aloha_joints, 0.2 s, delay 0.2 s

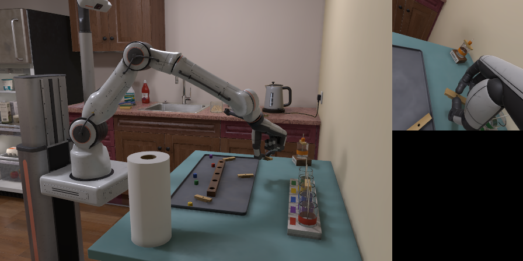R joints -15 31 87 36 46 -88, 695 301 82, 3 8 -100, 51 86 8, 1, tips 25 49 154, 26 81 157, 9 62 92, -14 58 81, -31 58 74. Torso joints 484. Base. Camera 938 -972 486, -39 89 -22, 92 40 0
[-0.262, 0.546, 1.523, 0.623, 0.804, -1.535, 0.01, 0.025, 0.049, 0.154, 0.026, 0.081, 0.157, 0.009, 0.062, 0.092, -0.014, 0.058, 0.081, -0.031, 0.058, 0.074, 0.484, 0.000, 0.000, 0.000]

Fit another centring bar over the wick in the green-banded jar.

[-0.282, 0.545, 1.441, 0.298, 0.569, -0.784, 0.00, 0.025, 0.054, 0.153, 0.027, 0.077, 0.155, 0.009, 0.064, 0.090, -0.014, 0.060, 0.079, -0.030, 0.059, 0.072, 0.484, 0.000, 0.000, 0.000]
